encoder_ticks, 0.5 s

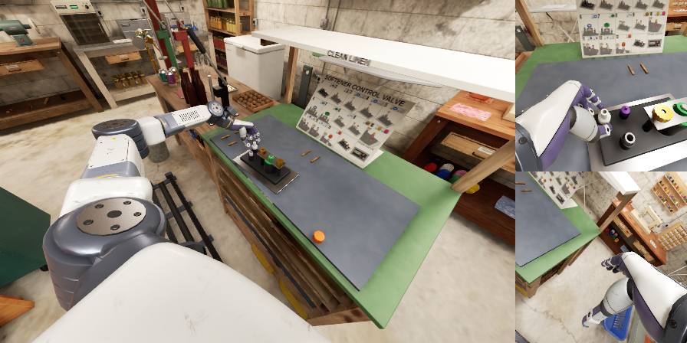R joints 72 111 -22 139 -68 86 -141, 290 -345 1195, 0 0 -100, 100 0 0, 96, tips 15 -12 123, 21 106 124, 4 106 125, -13 107 122, -28 104 102. L joints 62 70 -71 70 127 -49 -14, 597 433 918, -6 -57 -82, -100 8 1, 18, tips 15 -24 124, 15 -69 125, 7 -44 71, -10 -41 63, -22 -40 57. Torso joints 690. Base. Head 37 47. Camera 114 48 1401, 54 41 -73, 60 -80 0
2869,3307,1793,3634,1271,3031,439,96,15,-12,123,21,106,124,4,106,125,-13,107,122,-28,104,102,2750,2844,1238,2842,3492,1493,1887,18,15,-24,124,15,-69,125,7,-44,71,-10,-41,63,-22,-40,57,690,0,0,2048,2469,2583

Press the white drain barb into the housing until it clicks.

2868,3306,1794,3634,1271,3031,440,96,15,-12,123,21,106,124,4,106,125,-13,107,122,-28,104,102,2880,2872,1133,3072,2943,1512,2241,17,15,-24,124,15,-69,125,6,-44,73,-10,-40,66,-21,-40,59,690,0,0,2048,2468,2583
